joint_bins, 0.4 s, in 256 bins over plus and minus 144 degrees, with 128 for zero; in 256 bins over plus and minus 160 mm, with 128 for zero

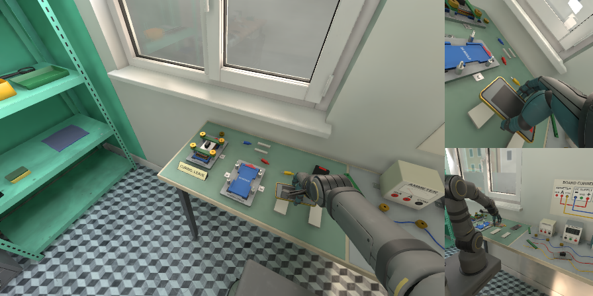R joints -17 -18 2 138 -10 23 16, 384 116 84, 0 1 -100, 98 20 0, 54, tips 13 4 105, 18 71 105, 4 72 105. Torso joints 441. Base. Head 26 45. Camera 11 195 593, 63 31 -71, 44 -90 0

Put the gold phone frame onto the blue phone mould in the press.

104 137 103 117 160 140 72 124 128 128 128 128 128 128 128 128 128 128 128 128 128 128 128
